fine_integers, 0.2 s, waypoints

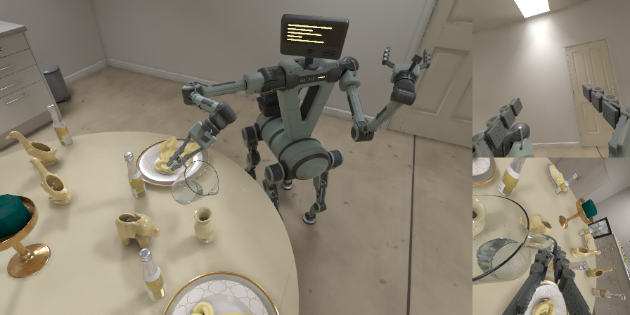R 463 -715 230, 17 -82 -55, -62 -52 58, 9. L 380 219 475, -73 59 34, 64 77 6, 116. Camera 1234 -762 876, -73 25 -64, 33 95 0
46267,-71543,23039,21151,-6465,5711,864,37965,21937,47517,-3768,-11865,-6423,11600

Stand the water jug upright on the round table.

44681,-69720,21039,21771,-7717,6694,0,37923,21964,47528,-3797,-11860,-6440,11600
